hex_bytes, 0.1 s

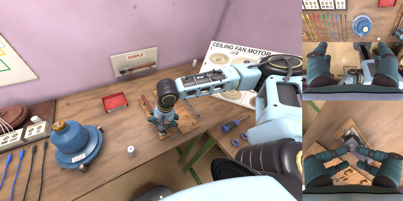R 57 476 294, 2 100 8, -97 0 24, 18, tips 19 -17 109, 19 17 109, -19 16 109, -19 -16 109. L -370 58 144, 0 100 0, 91 0 42, 112, tips 19 66 131, 19 -66 131, -19 -66 131, -19 66 131. Base. Head -25 47. Camera 517, 0 73 68, 100 0 0

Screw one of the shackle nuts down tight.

80883B8047C580553ED6B800800800800800800800800800800800800800800800800800800000800800800800800800800800800800800800800800800800800
